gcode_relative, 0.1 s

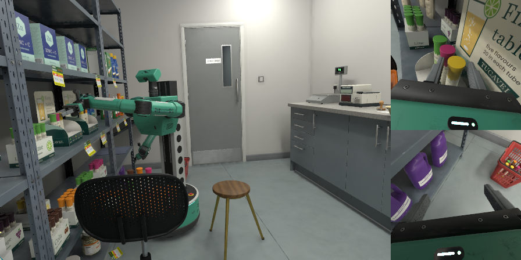R -68 -346 532, -43 -70 -57, -90 32 29, 110. L 806 -9 1062, 95 18 -26, 19 -98 0, 46. Base. Camera 1530 1391 1170, -81 -56 -17, -56 83 -5

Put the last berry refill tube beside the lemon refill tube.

G4 P0
